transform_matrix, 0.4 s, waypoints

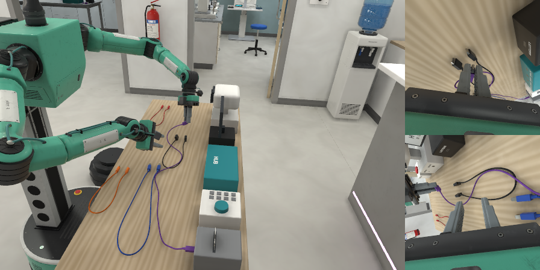R 550 -136 941, 41 65 -64, -1 -70 -71, 32. L 631 116 909, 2 -47 -88, 71 -61 34, 8. Base. Camera 775 -1107 1573, -5 85 -52, 100 8 4
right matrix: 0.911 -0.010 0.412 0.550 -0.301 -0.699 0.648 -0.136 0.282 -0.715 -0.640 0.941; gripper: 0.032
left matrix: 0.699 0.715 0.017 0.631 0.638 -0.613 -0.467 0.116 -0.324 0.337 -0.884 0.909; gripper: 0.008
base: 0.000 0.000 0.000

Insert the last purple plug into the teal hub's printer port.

right matrix: 0.911 -0.009 0.413 0.551 -0.301 -0.700 0.648 -0.134 0.283 -0.715 -0.640 0.938
left matrix: 0.929 0.355 -0.102 0.615 0.226 -0.765 -0.603 0.011 -0.292 0.538 -0.791 0.910; gripper: 0.000
